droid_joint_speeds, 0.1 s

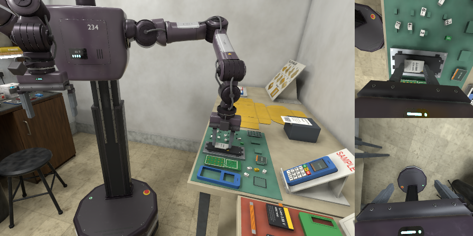R joints 130 22 -118 123 -60 24 -172, 370 -61 1058, 0 0 -100, 0 -100 0, 110. L joints 9 97 -36 102 -62 1 74, 340 507 890, 0 0 -100, 43 90 0, 51. Torso joints 780. Base. Camera 947 222 1276, -90 15 -40, 16 99 2

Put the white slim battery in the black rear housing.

[0.00, 0.00, 0.00, -0.01, 0.00, 0.00, 0.00, 0.00, -0.01, -0.06, 0.02, -0.09, -0.02, -0.02, -0.07, 0.58, 0.000, 0.000, 0.000, 0.00]
